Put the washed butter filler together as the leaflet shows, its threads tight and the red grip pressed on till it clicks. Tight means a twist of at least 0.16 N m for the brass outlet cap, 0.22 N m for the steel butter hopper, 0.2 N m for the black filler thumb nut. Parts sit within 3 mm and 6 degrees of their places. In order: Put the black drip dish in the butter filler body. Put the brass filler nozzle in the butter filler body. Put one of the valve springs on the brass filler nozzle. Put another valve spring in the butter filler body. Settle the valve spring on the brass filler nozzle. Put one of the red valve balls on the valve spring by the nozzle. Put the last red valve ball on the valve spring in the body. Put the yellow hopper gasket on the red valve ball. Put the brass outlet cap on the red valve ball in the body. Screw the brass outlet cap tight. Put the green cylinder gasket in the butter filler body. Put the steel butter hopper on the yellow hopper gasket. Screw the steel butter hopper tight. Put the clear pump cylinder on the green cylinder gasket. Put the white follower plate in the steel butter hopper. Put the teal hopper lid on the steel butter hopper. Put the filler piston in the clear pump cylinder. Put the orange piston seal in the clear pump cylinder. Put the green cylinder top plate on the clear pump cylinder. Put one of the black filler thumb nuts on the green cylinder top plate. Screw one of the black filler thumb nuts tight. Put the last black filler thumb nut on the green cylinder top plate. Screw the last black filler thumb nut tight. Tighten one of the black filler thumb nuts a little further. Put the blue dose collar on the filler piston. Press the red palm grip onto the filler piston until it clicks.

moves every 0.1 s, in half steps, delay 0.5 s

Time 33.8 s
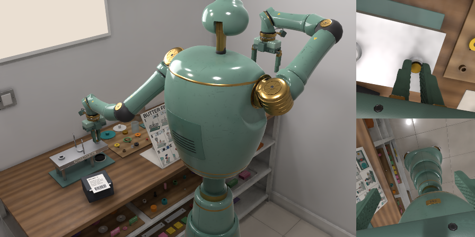C529 R590652626500600500568500427110e629596565 L385753642498600498574503567014e434681591

L500500500500500500512
hold
hold
L503492501500498500500
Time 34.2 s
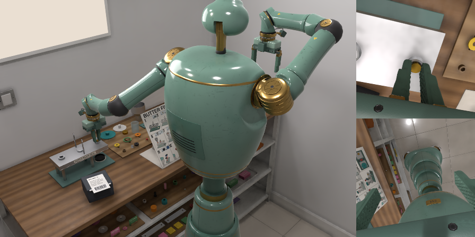C529 R590652626500600500568500427110e629596565 L386753642499600498574502567014e431676590

L507478505e506506494
L520474516499496498500e513520500
L538482532499494498500e519534510
L559490550496490497500e522542520
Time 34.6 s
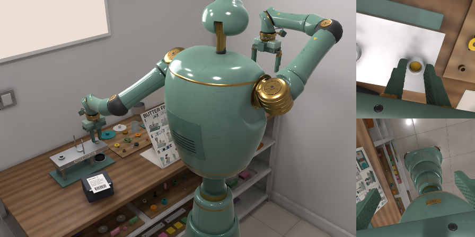C529 R590652626500600500568500427110e629596565 L385753642499600498574502567026e431676591

L575494567496488497500e516534530
L585496577496486497500e507522537
L592498582497486495500e500514546
L596500585497486495500e499514553
